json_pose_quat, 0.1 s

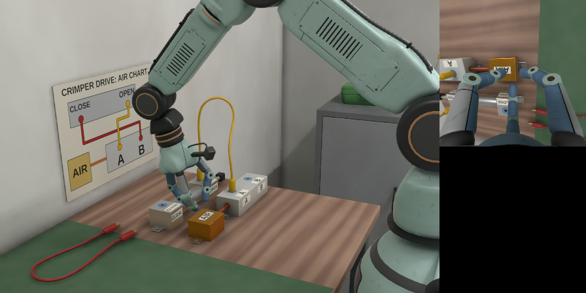R 475 -35 99, -25 -18 -95, 53 80 -29, 27, tips 0 -22 146, 19 11 146, -18 11 146. Base. Camera -81 837 557, 47 -83 -31, -88 -48 -2
{"arm": {"position": [0.475, -0.035, 0.099], "rotation": [0.092, -0.290, -0.944, 0.124], "gripper": 0.027, "thumb": [0.000, -0.022, 0.146], "index": [0.019, 0.011, 0.146], "middle": [-0.018, 0.011, 0.146]}, "base": [0.000, 0.000, 0.000]}

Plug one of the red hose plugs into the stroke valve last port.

{"arm": {"position": [0.512, 0.005, 0.089], "rotation": [0.091, -0.209, -0.950, 0.213], "gripper": 0.028, "middle": [-0.019, 0.011, 0.146]}}
